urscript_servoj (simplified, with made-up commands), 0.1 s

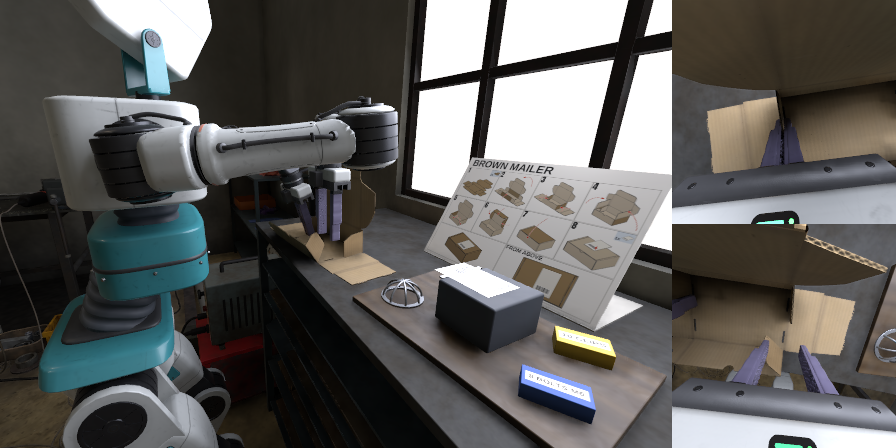R joints 97 24 -89 101 97 -93 74, 426 -65 81, 0 0 -100, 4 -100 0, 55. L joints 93 41 -98 116 72 -80 80, 472 151 18, 31 1 -95, 4 -100 0, 3. Torso joints 340. Base. Camera 68 -731 324, 48 83 -28, 87 -49 1
right: servoj([1.6923, 0.4248, -1.5455, 1.7551, 1.6930, -1.6267, 1.2935])
right: rq_move(145)
left: servoj([1.6217, 0.7166, -1.7034, 2.0258, 1.2500, -1.4031, 1.3940])
left: rq_move(250)
set_torso([0.340])
set_base([0.000, 0.000, 0.0000])

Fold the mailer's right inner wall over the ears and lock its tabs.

right: servoj([1.7110, 0.4991, -1.5219, 1.7066, 1.7115, -1.6722, 1.1762])
left: servoj([1.5952, 0.7073, -1.7221, 2.0020, 1.2392, -1.3780, 1.3799])
left: rq_move(248)
set_torso([0.339])
set_base([0.000, 0.000, -0.0001])
